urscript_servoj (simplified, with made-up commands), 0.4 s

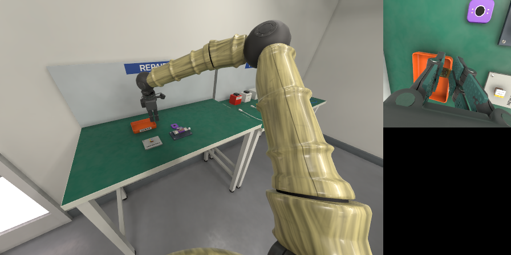R joints 132 21 48 92 116 62 -33, 842 -72 932, 26 -4 -96, -96 5 -26, 19. Torso joints 438. Camera 133 -33 1306, 77 -31 -55, -37 -93 0
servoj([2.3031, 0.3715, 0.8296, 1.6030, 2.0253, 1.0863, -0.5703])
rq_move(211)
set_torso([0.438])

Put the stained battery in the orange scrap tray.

servoj([2.2784, 0.2218, 0.7873, 1.5400, 1.9040, 0.9587, -0.3300])
rq_move(223)
